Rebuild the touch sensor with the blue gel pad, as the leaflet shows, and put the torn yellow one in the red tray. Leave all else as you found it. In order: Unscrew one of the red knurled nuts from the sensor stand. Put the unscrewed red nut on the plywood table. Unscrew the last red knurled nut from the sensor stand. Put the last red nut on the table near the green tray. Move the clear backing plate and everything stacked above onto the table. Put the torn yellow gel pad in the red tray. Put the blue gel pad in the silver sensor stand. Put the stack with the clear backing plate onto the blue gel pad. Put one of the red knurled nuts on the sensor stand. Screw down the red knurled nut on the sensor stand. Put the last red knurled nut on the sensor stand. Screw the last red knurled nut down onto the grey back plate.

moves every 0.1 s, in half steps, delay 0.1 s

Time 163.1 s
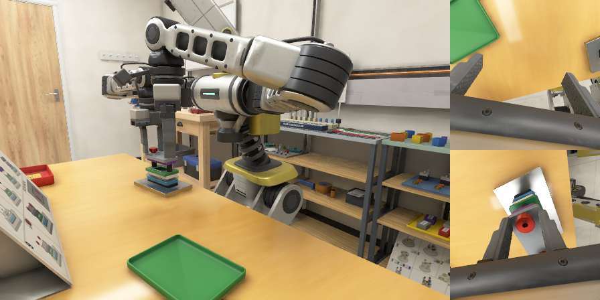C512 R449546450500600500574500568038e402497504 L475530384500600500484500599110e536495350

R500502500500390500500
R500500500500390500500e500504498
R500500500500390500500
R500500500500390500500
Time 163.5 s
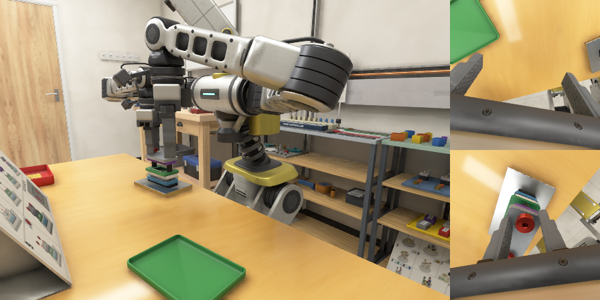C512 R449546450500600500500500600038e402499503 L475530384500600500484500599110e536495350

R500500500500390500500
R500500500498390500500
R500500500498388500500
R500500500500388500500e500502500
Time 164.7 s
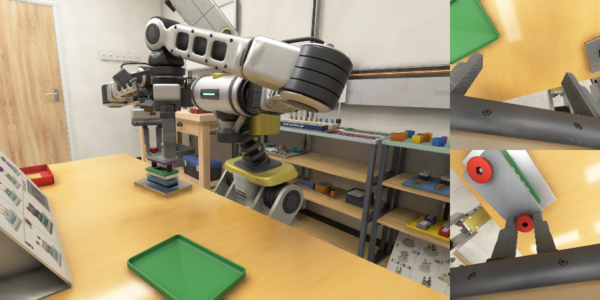C512 R449546450500600500405500468022e402504503 L475530384500600500484500599110e536496350

R500500500500600500500e497486505
R500500500500606500500
R500500500500608500500
R500500500500608500500
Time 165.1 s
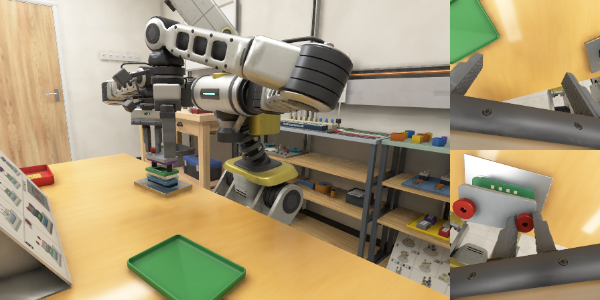C512 R449546450500600500406500534022e402502503 L475530384500600500484500599110e536495350

R500500500500608500500
R500500500500610500500
R498500500500610500500
R498500500500608500500e502484500
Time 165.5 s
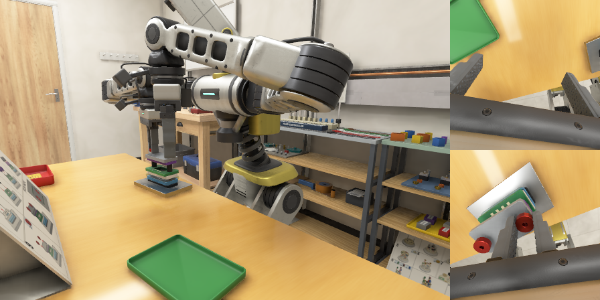C512 R449546450500600500461500592022e401501503 L475530384500600500484500599110e536495350

R498500500500608500500
R500500500500608500500
R500500500502608500500
R500500500500610500500
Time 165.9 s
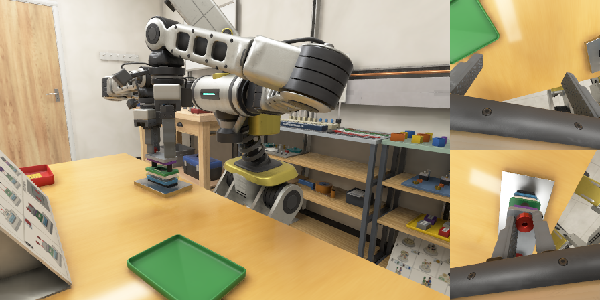C512 R449546449500600500540500591022e402499504 L475530384500600500484500599110e536496350

R500500500500610500500
R500500502500608500500e501484502
R500500502500608500500
R500500502500608500500
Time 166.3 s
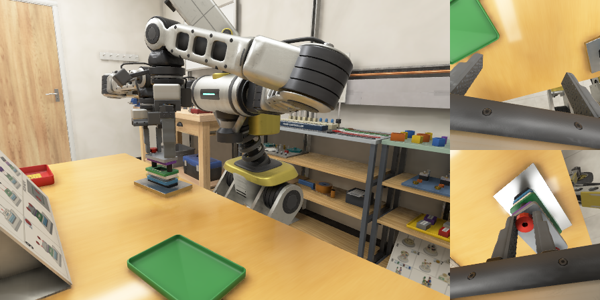C512 R449546449500600500595500533022e402496504 L475530384500600500484500599110e536495350

R500500500500608500500
R500500500500608500500
R500500500500608500500
R500500500500610500500e501482502
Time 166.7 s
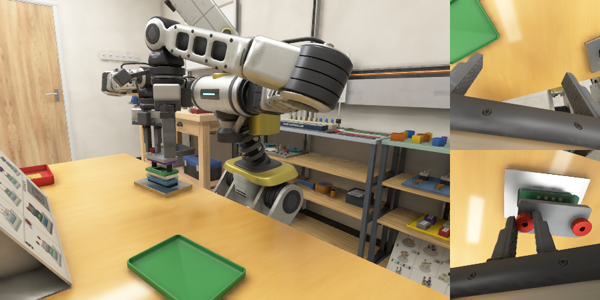C512 R449546449500600500589500454022e402494504 L475530384500600500484500599110e536495350

R500500500500610500500
R500500500500608500500
R500500500500608500500
R500500500500608500500
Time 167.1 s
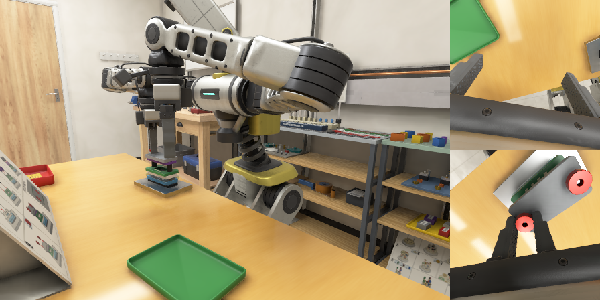C512 R449546450500600500526500404022e402491505 L475530384500600500484500599110e536495350

R500500500500606500500e501482504
R500500500500590500500
R500500500500570500500
R500500500500540500500
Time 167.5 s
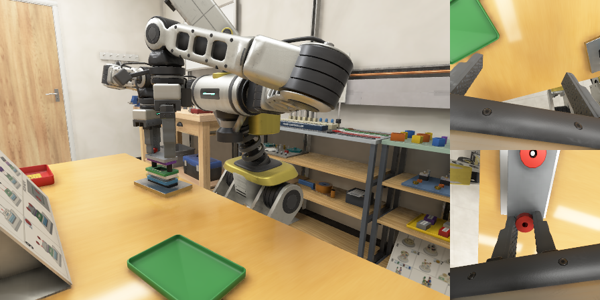C512 R449546450500600500456500410022e403488505 L475530384500600500484500599110e536495350

hold
hold
R500500500500484500516
R500500500500462500500
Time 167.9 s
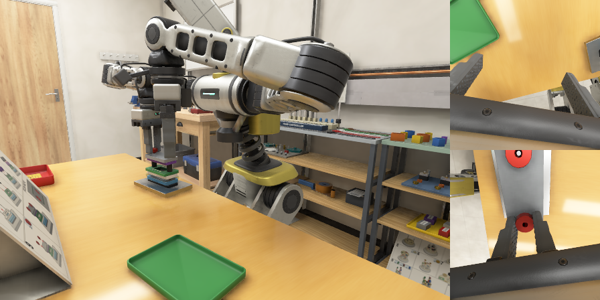C512 R449546450500600500447500415022e403487505 L475530384500600500484500599110e536495350

R500500500500430500500
R500500500500404500500
R500500500500392500500
R500500500500390500500e498508501
